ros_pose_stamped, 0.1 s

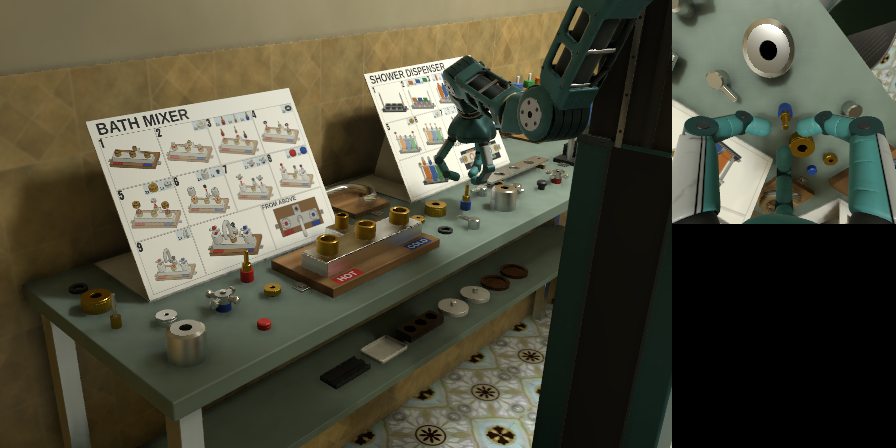R -148 -378 64, 0 0 -100, 98 19 0, 32, tips 0 -25 136, 21 12 136, -21 12 136. Base. Camera 1042 366 526, -67 -64 -38, -69 72 1
pose: {position: {x: -0.1479, y: -0.3776, z: 0.0636}, orientation: {x: 0.635, y: 0.772, z: -0.001, w: 0.002}}
gripper: {position: 0.0322}
thumb: {thumb_x: 0.0000, thumb_y: -0.0247, thumb_z: 0.1363}
index: {index_x: 0.0210, index_y: 0.0121, index_z: 0.1363}
middle: {middle_x: -0.0211, middle_y: 0.0122, middle_z: 0.1363}
base: {forward: 0.0000, left: 0.0000, turn_left: 0.000}

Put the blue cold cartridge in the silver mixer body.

pose: {position: {x: -0.1471, y: -0.3772, z: 0.0575}, orientation: {x: 0.635, y: 0.772, z: -0.001, w: 0.001}}
gripper: {position: 0.0321}
thumb: {thumb_x: 0.0000, thumb_y: -0.0237, thumb_z: 0.1363}
index: {index_x: 0.0213, index_y: 0.0117, index_z: 0.1363}
middle: {middle_x: -0.0214, middle_y: 0.0119, middle_z: 0.1363}
